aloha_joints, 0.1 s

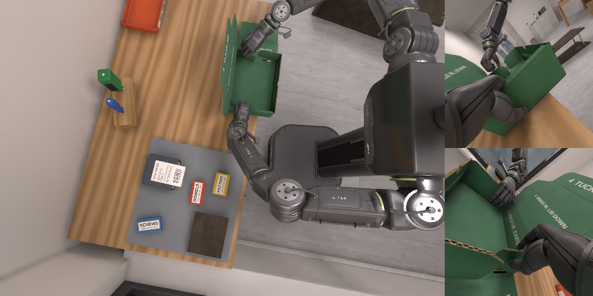R joints 12 76 -39 99 125 -25 -79, 474 -339 885, 32 12 -94, 55 78 29, 8, tips 12 23 105, 13 51 105, 5 37 59, -8 34 53, -18 33 48. L joints 81 5 -126 66 -6 31 77, 467 -116 842, -5 -27 -96, 20 94 -27, 5, tips 13 -30 103, 17 -48 105, 4 -48 104, -11 -53 102, -23 -46 91. Torso joints 769. Base. Camera 564 171 1865, -1 -13 -99, -100 -6 2
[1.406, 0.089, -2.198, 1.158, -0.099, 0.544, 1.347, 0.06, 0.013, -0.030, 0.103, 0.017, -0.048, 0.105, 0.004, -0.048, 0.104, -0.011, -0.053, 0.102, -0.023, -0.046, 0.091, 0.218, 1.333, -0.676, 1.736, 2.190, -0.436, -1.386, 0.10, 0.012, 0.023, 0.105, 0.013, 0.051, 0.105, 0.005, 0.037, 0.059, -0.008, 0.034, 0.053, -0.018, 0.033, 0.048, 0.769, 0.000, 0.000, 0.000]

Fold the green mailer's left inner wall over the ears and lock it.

[1.401, 0.091, -2.194, 1.153, -0.099, 0.548, 1.342, 0.00, 0.012, -0.043, 0.098, 0.017, -0.039, 0.102, 0.004, -0.045, 0.103, -0.010, -0.052, 0.102, -0.024, -0.047, 0.092, 0.256, 1.288, -0.616, 1.618, 2.247, -0.671, -1.532, 0.10, 0.013, 0.024, 0.105, 0.013, 0.052, 0.105, 0.005, 0.036, 0.062, -0.009, 0.034, 0.055, -0.018, 0.033, 0.049, 0.769, 0.000, 0.000, 0.000]
